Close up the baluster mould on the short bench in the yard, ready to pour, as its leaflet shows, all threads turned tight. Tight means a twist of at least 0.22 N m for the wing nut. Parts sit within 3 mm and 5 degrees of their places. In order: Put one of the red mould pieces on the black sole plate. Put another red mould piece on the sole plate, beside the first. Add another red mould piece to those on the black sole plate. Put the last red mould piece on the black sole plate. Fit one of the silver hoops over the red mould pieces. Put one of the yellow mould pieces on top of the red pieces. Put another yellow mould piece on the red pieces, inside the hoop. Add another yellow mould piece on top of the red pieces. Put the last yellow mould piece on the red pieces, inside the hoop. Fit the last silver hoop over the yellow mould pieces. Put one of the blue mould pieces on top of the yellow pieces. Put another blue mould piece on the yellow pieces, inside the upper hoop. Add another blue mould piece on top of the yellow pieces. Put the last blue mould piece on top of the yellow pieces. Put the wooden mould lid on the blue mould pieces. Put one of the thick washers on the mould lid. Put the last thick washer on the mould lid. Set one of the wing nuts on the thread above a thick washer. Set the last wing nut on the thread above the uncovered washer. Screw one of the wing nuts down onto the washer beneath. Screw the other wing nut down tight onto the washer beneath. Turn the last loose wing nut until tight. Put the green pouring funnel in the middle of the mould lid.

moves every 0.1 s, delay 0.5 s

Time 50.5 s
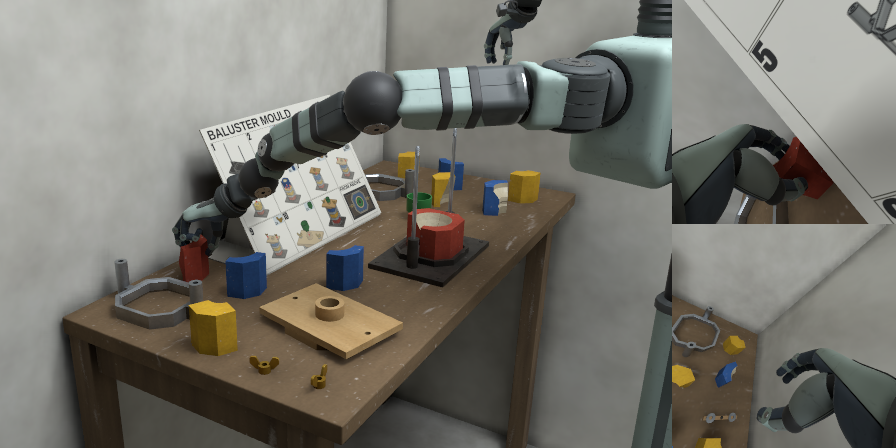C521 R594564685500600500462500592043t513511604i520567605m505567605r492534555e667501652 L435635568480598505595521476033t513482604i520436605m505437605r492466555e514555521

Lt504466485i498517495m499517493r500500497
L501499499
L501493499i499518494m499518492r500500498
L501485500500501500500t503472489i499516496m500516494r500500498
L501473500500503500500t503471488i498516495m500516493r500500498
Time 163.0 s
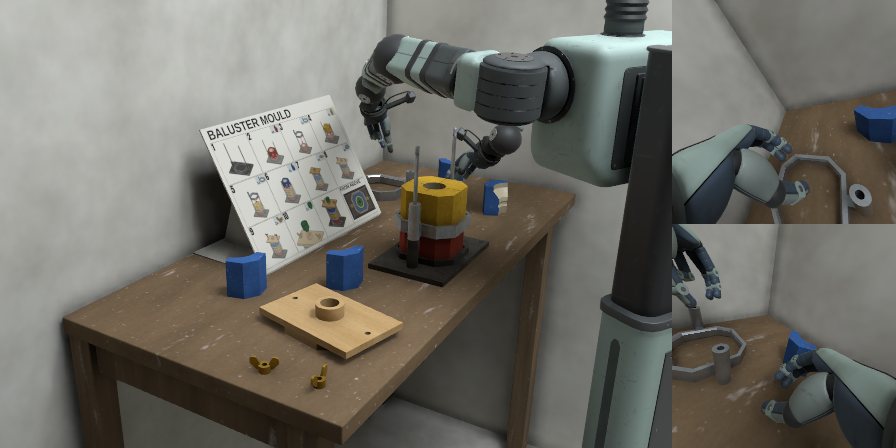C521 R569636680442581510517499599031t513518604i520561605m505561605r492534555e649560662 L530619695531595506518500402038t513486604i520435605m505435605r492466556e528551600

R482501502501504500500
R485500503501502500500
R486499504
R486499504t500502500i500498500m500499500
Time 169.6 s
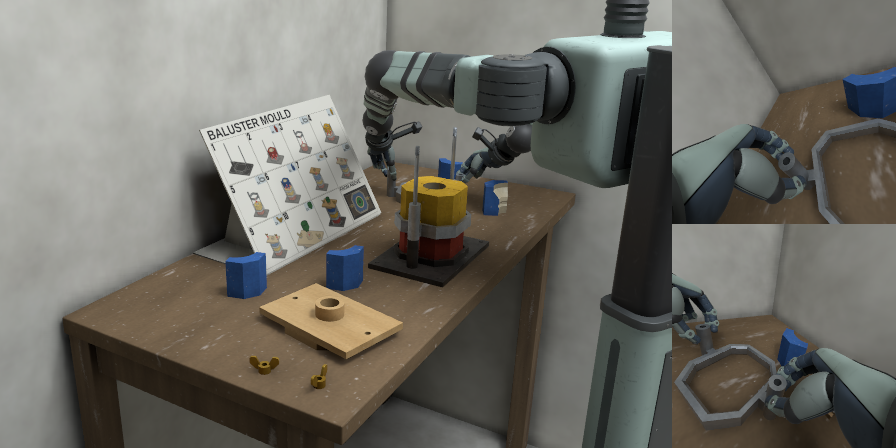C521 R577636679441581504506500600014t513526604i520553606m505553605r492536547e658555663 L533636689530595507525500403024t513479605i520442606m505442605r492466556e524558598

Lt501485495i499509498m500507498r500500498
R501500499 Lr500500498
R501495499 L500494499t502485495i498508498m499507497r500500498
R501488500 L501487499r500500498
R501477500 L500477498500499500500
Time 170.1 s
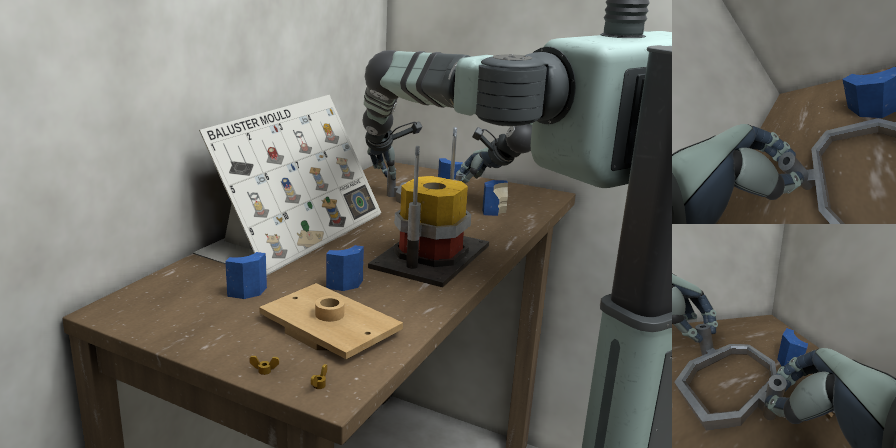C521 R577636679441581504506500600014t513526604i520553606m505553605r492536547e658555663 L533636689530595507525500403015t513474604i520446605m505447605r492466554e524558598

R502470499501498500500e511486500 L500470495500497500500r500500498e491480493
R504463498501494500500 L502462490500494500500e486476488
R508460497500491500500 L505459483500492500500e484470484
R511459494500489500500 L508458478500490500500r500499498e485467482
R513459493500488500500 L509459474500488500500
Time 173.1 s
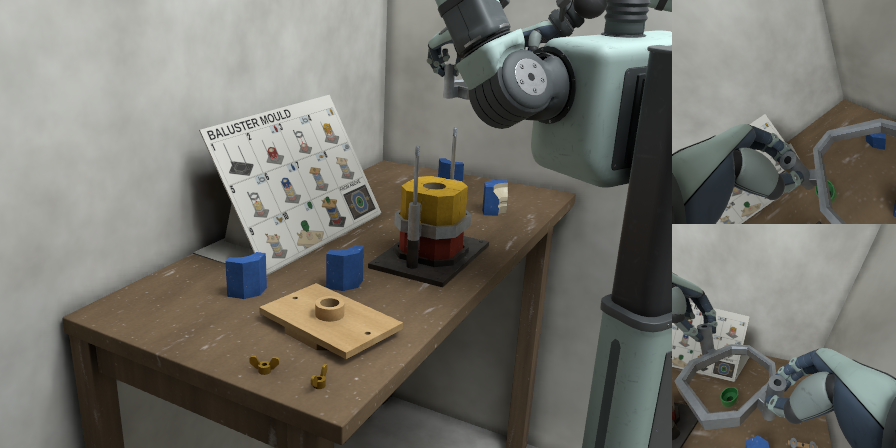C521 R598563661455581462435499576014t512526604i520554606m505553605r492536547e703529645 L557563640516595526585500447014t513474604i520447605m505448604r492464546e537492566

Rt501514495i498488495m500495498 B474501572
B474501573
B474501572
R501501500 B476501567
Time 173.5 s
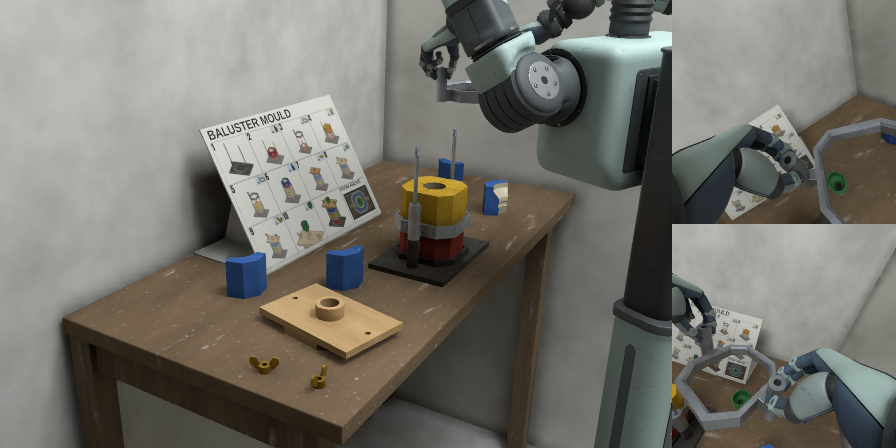C521 R589563654459580458428499569014t512526604i520554606m505553605r492536547e695529648 L551563629514595528590500456014t514474604i520447605m505448604r492464546e538492554

B479501558
Lt499484495m499504499 B483501547
B488501534
B494500519
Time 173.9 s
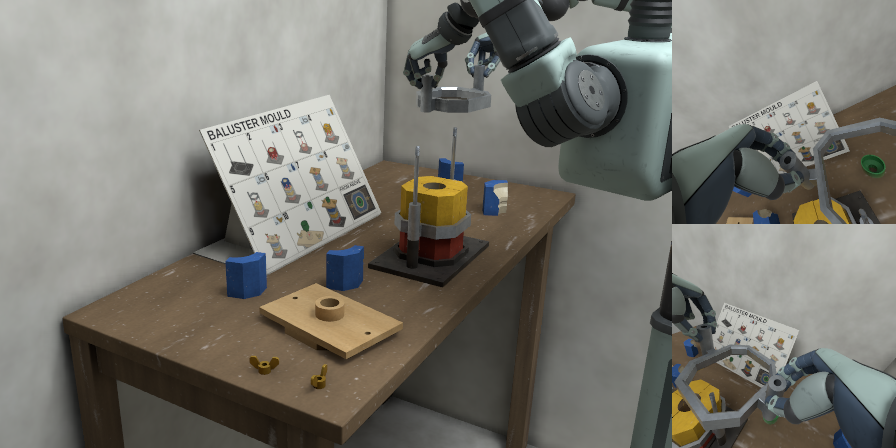C521 R573563635468581450415499553014t512526604i519553605m505553605r492536547e678529651 L541563603508595530597500475014t513474604i520447605m506448604r492464546e544492526

hold
hold
hold
hold
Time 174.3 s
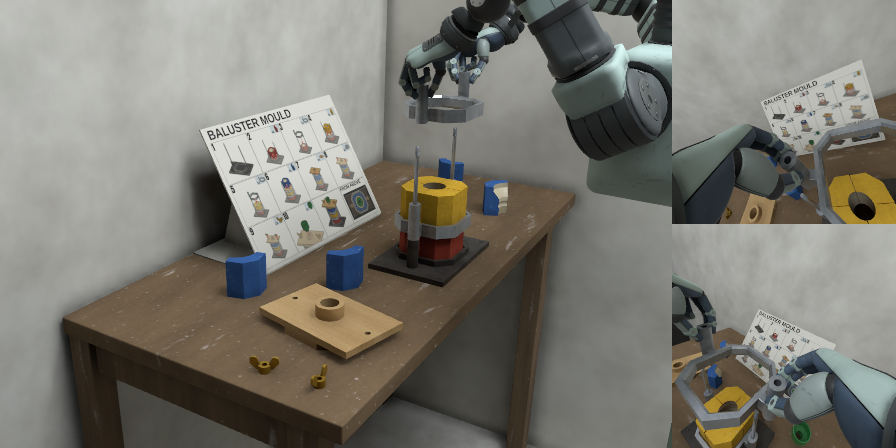C521 R563563617478581445407499537014t512526604i519553605m505553605r492536547e663529651 L537563579502595531600500493014t513474604i520447605m505448604r492464546e553492505

hold
R501494498500500500500 L501494498
R501491499 L501491499500500500500
R501501499 L502501498
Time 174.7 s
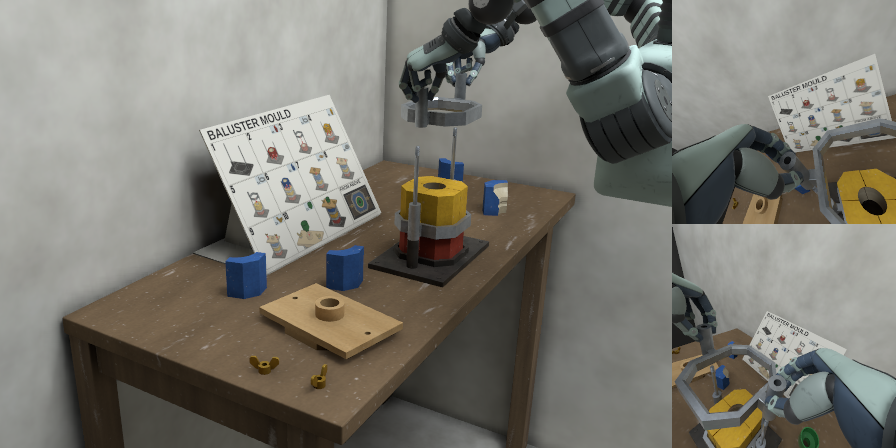C521 R561563614480581444406499534014t512526604i519553605m505553605r492536547e660529651 L537563575501595531600500496014t513474604i520446605m505448605r492464546e555492501

R502514499 L502514498
R501518499 L501518498
R500515500 L500515499
R501508499 L501508498
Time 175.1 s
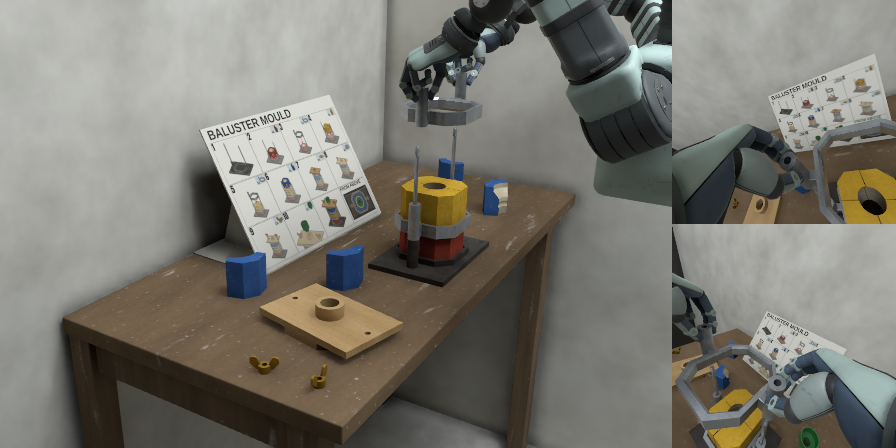C521 R561563614480581444406499534014t512526604i519553605m505553605r492536547e660529651 L537563575501595531600500496014t513474604i520446605m505448605r492464546e555492501

hold
L501500498t499485495i499509497
hold
L500500499
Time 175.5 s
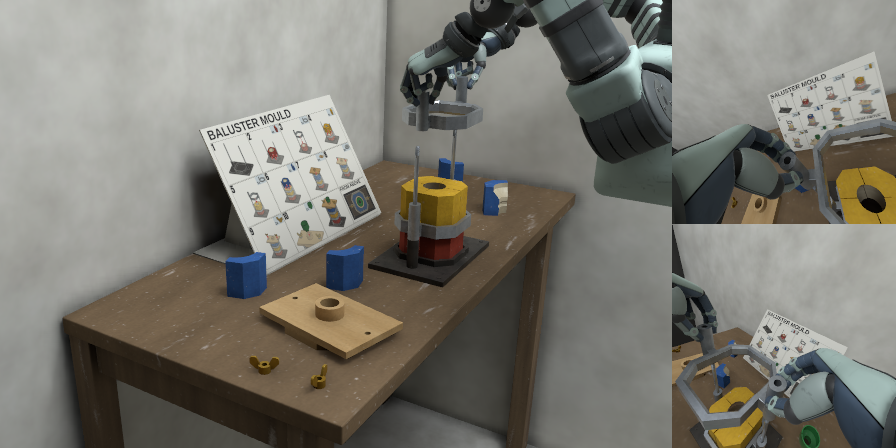C521 R561565613480581444406500534014t512526604i519553605m505553605r492536547e660530651 L537566575501595531600500496014t513474604i520446605m504448605r492464546e555492502

hold
hold
hold
hold
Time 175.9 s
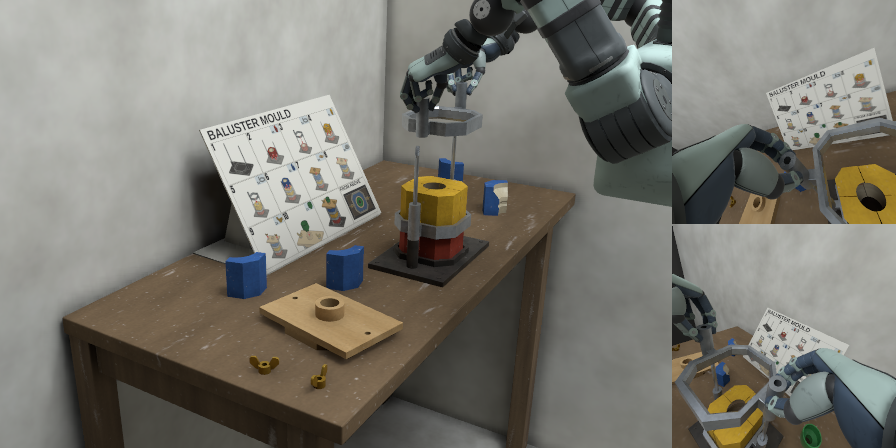C521 R561567613480581444406499534014t512526604i519553605m505553605r492536547e661531652 L537568575501595531600500496014t513474604i520446605m504448605r492464546e554493503

R498504499501499501500 L499504497501499501500
R496508498 L497508497
R497509498 L497509497
R498507499500500501500 L499508498
R500506499 L500506498
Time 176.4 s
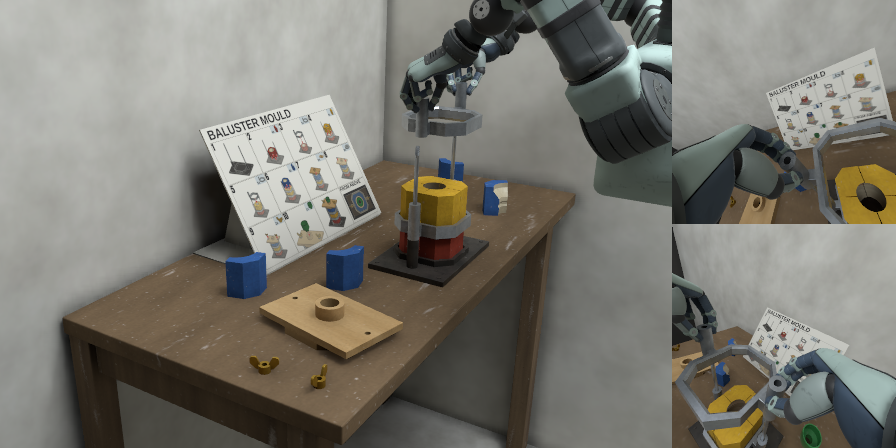C521 R561567613480581444406500534014t512526604i519553605m505553605r492536547e661531652 L537568575501595531600500496014t513474604i520446605m504448605r492464546e554493503

R501505499t500515495i499489496 L501505498
R501505499 L501505498
R501505499 L501506499
R501505500 L501505499
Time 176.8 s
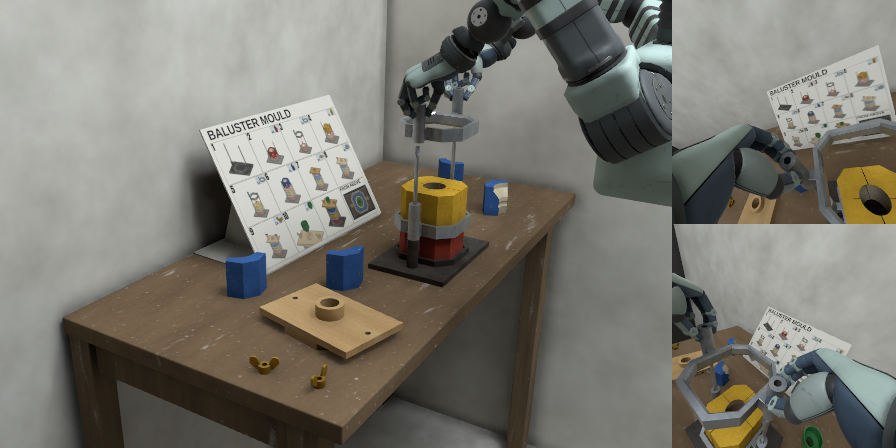C521 R560571613479581445406499533014t512526604i519553605m505553605r492536547e659532652 L536571575500595532600501497014t513474604i520446605m504448605r492464546e553494504

R501504500 L501504499
R501502499
R501501499 L501501498
hold
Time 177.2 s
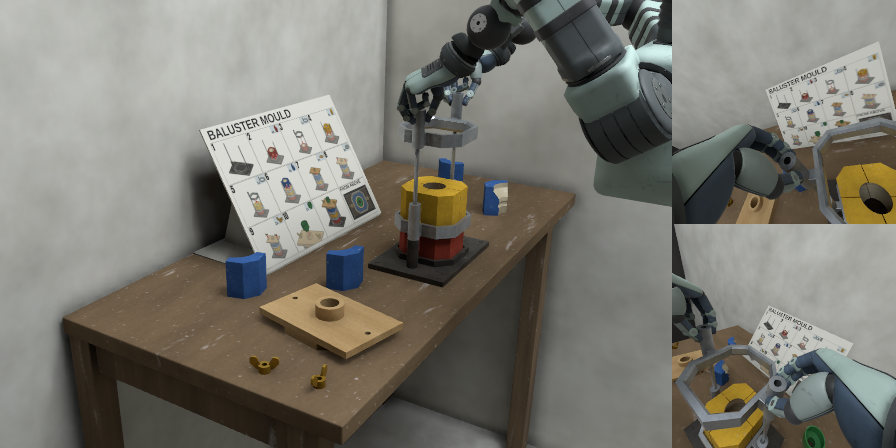C521 R560573613479581445406498533014t512526604i520553605m505553605r492536547e659533652 L536573574500595531600501497014t513474604i520446605m504448605r492464546e552495505

hold
hold
R501507499 L500508499
R501516499 L500517499
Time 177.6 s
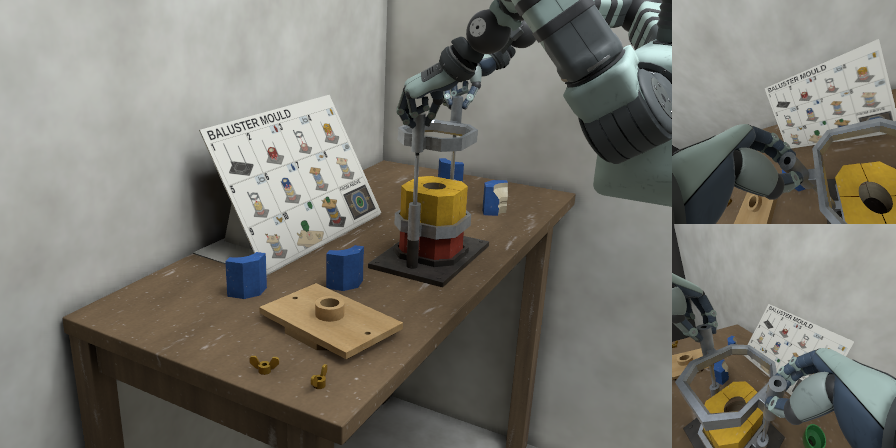C521 R560574613479581445406498533014t512526604i520553605m505553605r492536547e659533652 L536574575500595531600501497014t512474604i520446605m504448605r492464546e552495506

R501525500 L501525499
R501531500 L501530499
R501533499500499500500 L501533498e489517519
R501532499 L501532498
R501526499500500500500 L500526498
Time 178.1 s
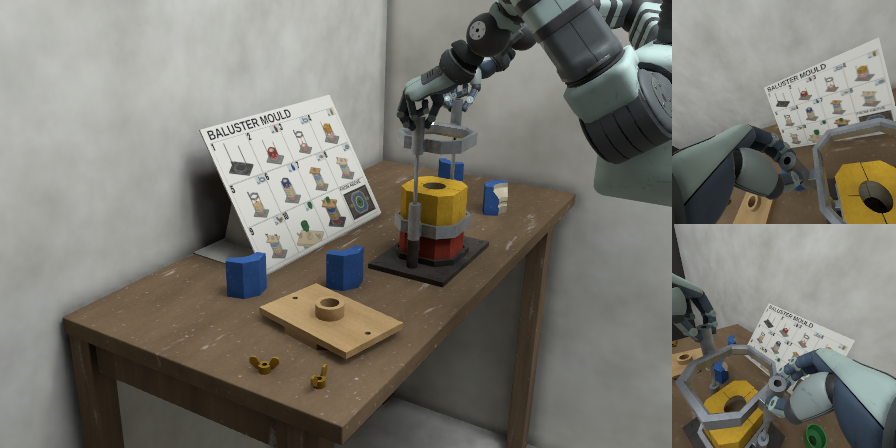C521 R560577613479581445406498533014t512526604i520553605m505553605r492536547e659534653 L536577574500595532600501497014t512474604i520446605m504448605r492464546e552496506

R501520499t502515495 L500519499500500500500
R501514499 L501513499
R501510499 L501511498
R501508499 L501509498
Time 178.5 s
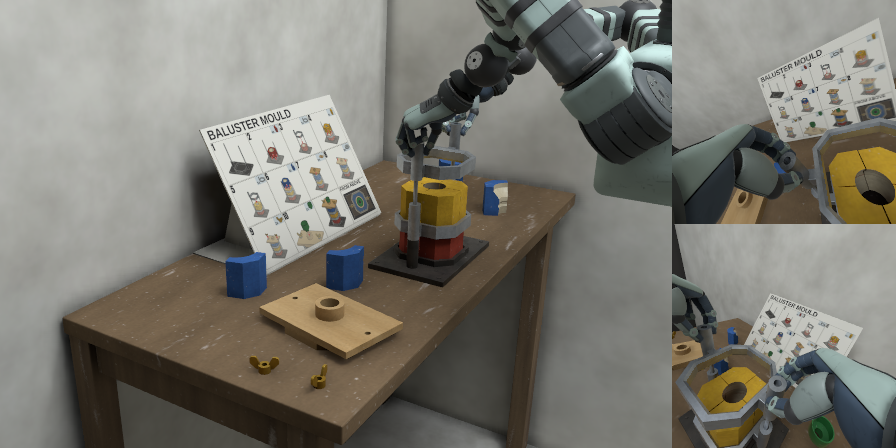C521 R560589613480581445405498533014t512526604i520553605m505553605r492536547e658538654 L536590574500595531600501497014t512474604i520446605m504448605r492464546e548501514

R501508499t501511497i499492497m500497499 L501508499t499488496i499507498m501503499
R501505499t500504499i500497499m500499500 L501505499t500496499i500502499m500501500
Rt500499500i500501500m500501500 Lt500501500i500499500m500499500
hold
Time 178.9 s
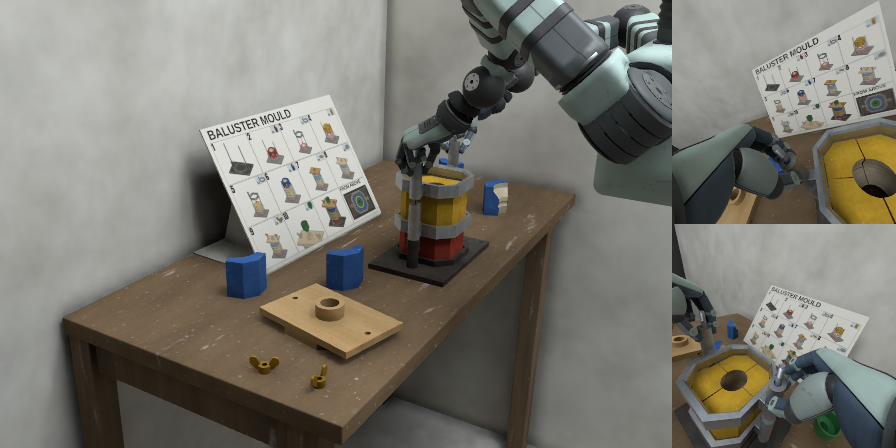C521 R560598613479581445406499533014t512526604i520553605m505553605r492536547e657541655 L536597574500595531600501497014t512474604i520446605m504448605r492464546e546506519

Rt500499500i499501500m500501500 Lt500501500m500499500
Ri500501500m500501500 Lt500501500i500499500m500499500
Rt500497500i500503500m500503500 Lt500503500i500497500m500497500
Rt500493500i500506500m500508500r500499502 Lt500507500i500493500m500493500r500501503
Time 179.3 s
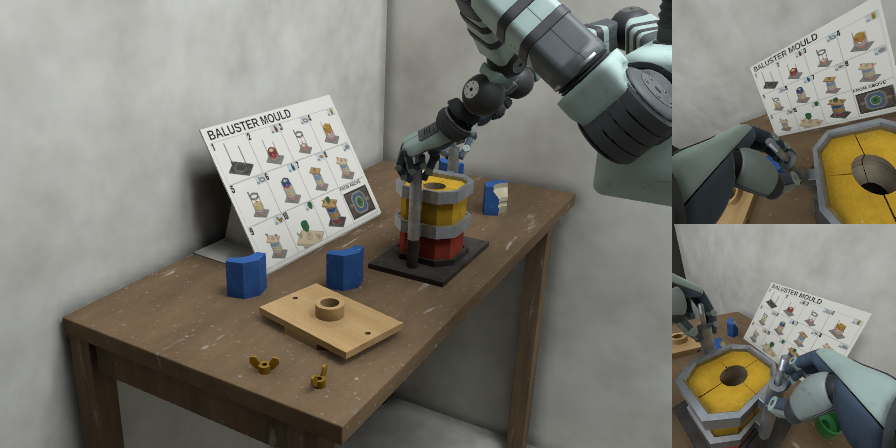C521 R560600613479581445406498533016t512525604i520553605m505553605r492536547e656543655 L536600574500595531600501497015t513474604i520445605m505447605r492464546e546507521

Rt500491500i500508500m500511500r500498505 Lt500510500i500491500m500490500r500501504
Rm500507500r500498505 Li500494500r500500505
Rt501496500i500504500r500499505 Lm501496500r500501505
Rr500500504 Lr500501504
Rr500500503 Lr500501503
Rr500500502 L500500499r500500502
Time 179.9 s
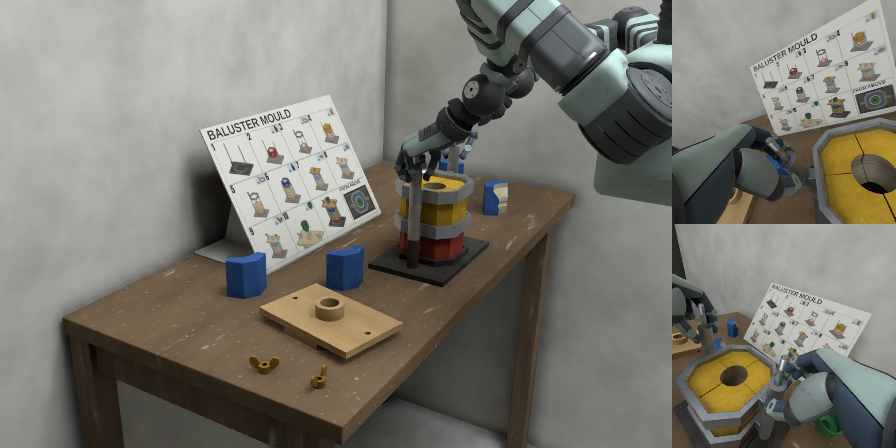C521 R560600613479581445406498533021t512522604i520557605m505556605r492536547e657543655 L536600574500595531600501497021t512477604i520443606m505445605r492464546e545507521

hold
Lr500500501
hold
hold
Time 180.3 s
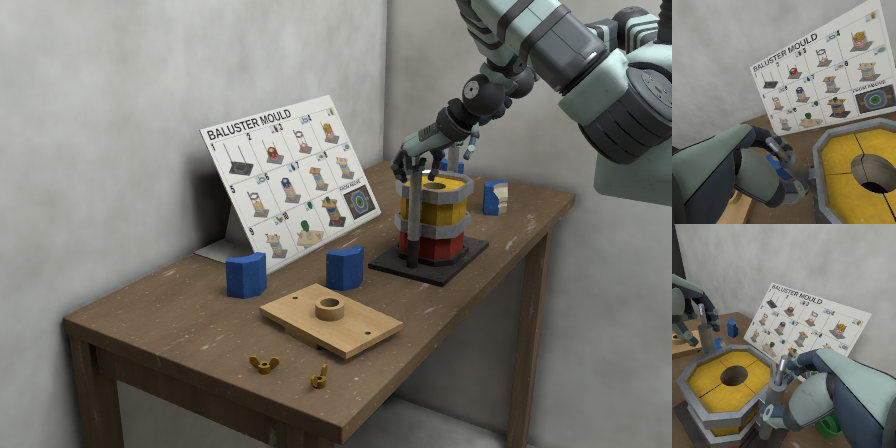C521 R560600613479581445406498533037t512514604i520564605m505565605r492534553e657543655 L536600574500595531600501497037t512486604i520435606m505436605r492466553e545507521

hold
R500500499
hold
R500500498
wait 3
R501492499 L501490499
R501482500 L500479499500501500500t500501500i500499500m500498500
R502473500502499499500e503491498 L499467498498506500500t500502500i500498500
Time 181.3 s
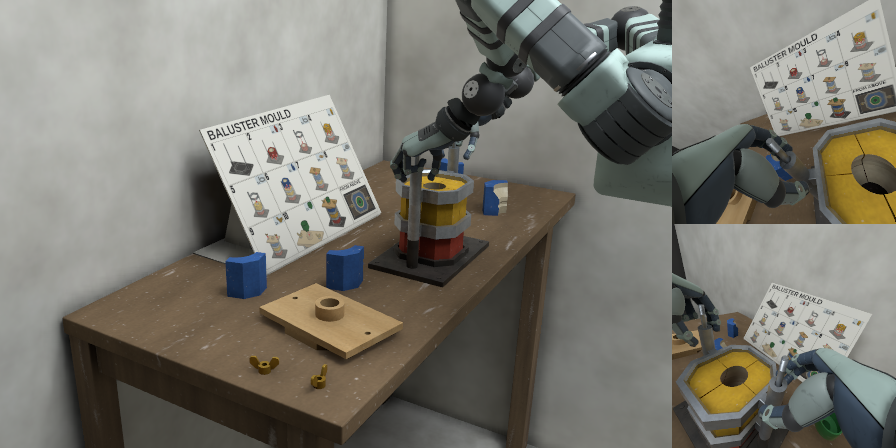C521 R560600613479581445406498533038t513514604i520564605m505565605r492534555e656542655 L536600574500595531600501497038t512486604i520435606m506436605r492466555e545507521

R504467502505499498500 L494462495496512500500m500498500
R511463512511498496500 L479471489494520501500
R518461521516497494500 L465486482493527502500
R524465530519496493500 L460506479492531503500e469528441
R528471536521496493500 L461523480492532505500
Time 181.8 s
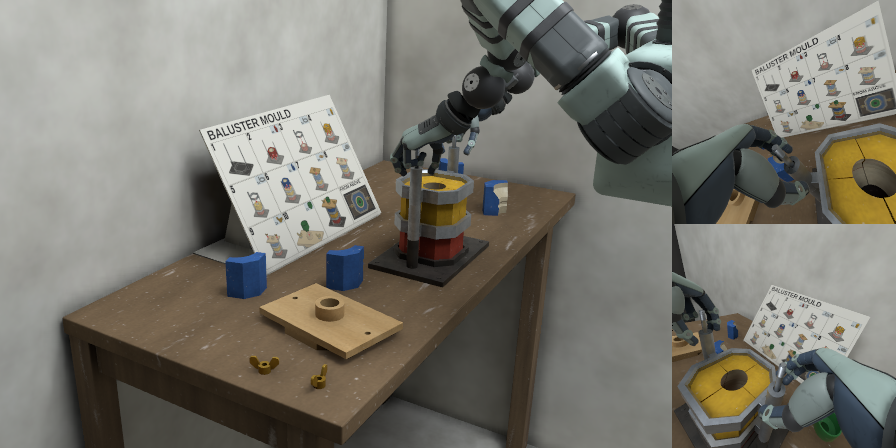C521 R560596613479581445406498533038t513514604i520564605m505565605r492534555e657541654 L536596574500595531600501497038t512486604i520435606m506436605r492466555e546505518

R531477539522496493500 L464533482492532506500
R531481538521496494500 L467537484493532507500
R528486534517496495500 L471541485494531507500
R524491529513497496500 L476545487495528507500
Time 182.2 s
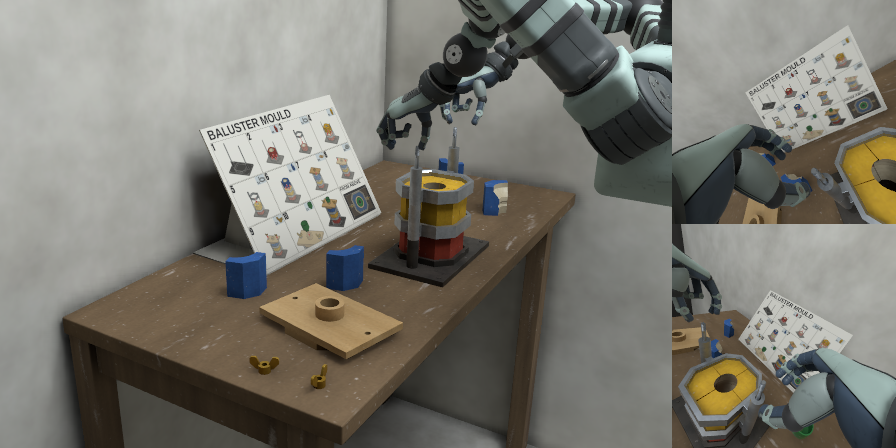C521 R563583617484587453405498530038t513514604i520564605m505565605r492534555e661534652 L530584571506597524597500475041t512488604i520434606m506434605r492466555e542503496

R518497522510498497500 L485544492497520506500
R513503516507499498500 L494539497498511504500
R508504509504499499500 L499528499499505502500
L501518499e496512500
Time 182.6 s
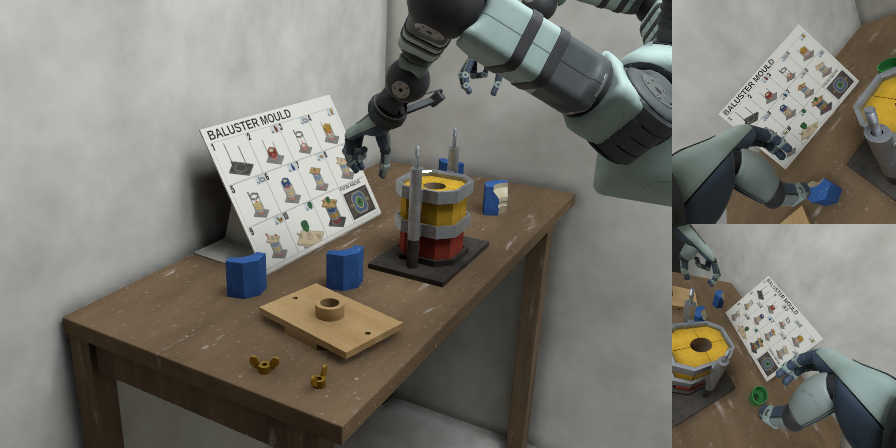C521 R576571635495599484403499524038t513514604i520564605m505565605r492534555e668529650 L512596562507600507571500430041t512488604i520434606m506434605r492466555e531518479

L501509499
L501505499
L501503500
hold
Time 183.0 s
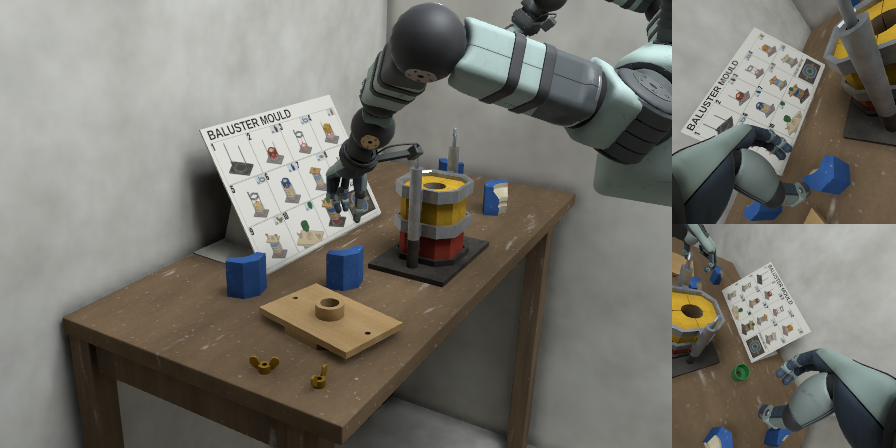C521 R584568645499600498402500521038t513514604i520564605m505565605r492534555e672531649 L505613558501600501549500413042t512488604i520434606m506434605r492466555e527529477

hold
hold
L500510499500500499500
L500519500
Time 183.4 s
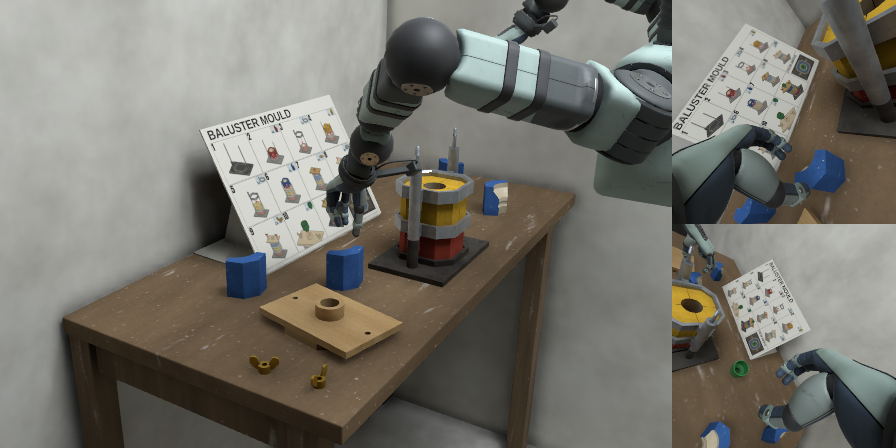C521 R585569647500600500402500520038t513514604i520564605m505565605r492534555e672531649 L505619558500600500546500411042t512488604i520434606m506434605r492466555e526532478

L500525500500500499500
L500525501t500498500i500502500m500501500
L500522500i500501500
L500517499t501490499i499505499m500504499r500500499
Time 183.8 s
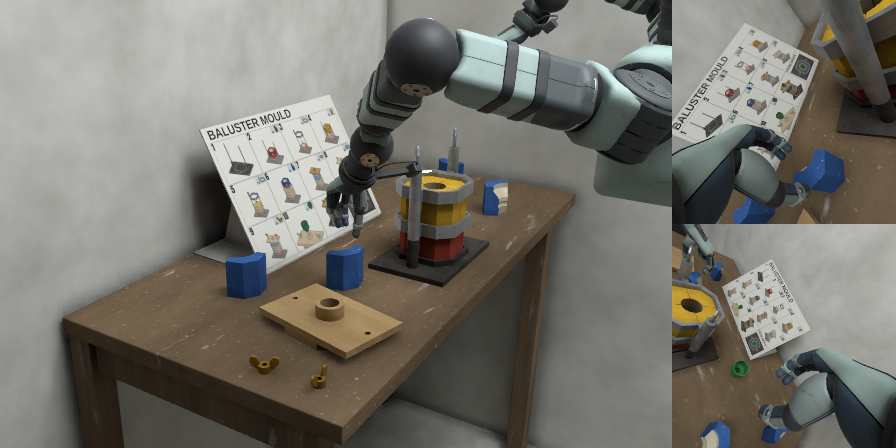C521 R585569647500600500402500520038t513514604i520564605m505565605r492534555e672531649 L505620558500600500546500411042t512488604i520434606m506434605r492466555e525532478

L501510499t500499500i500502500m500501500r500501500
Lt500497500i500505500m500504500
Lt500497500i500506500m500506500r500500501
Lt500493500i500505500m500509500
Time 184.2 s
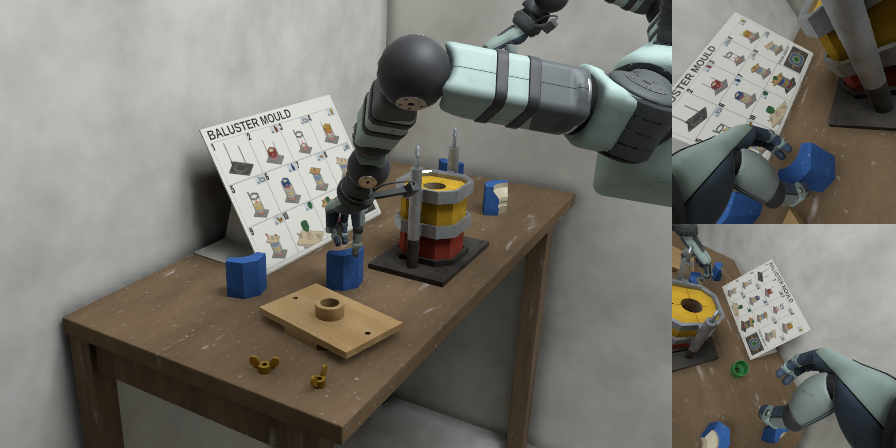C521 R585569647500600500402500520038t513514604i520564605m505565605r492534555e672531649 L505630558502600500546499411040t512487604i520434606m506434605r492466555e524537481

Lt500496500i500505500m500504500
L500501499t500497500i500505500m500504500
Lt500495499i500503499m500502499r500500499
Lt502481494i499508497m499509497r500500498
